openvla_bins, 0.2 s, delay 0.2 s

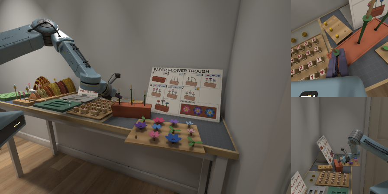R -146 0 736, 50 36 79, 79 17 -59, 4. Camera 1084, 2 -97 -26

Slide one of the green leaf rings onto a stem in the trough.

128 128 128 128 128 128 92
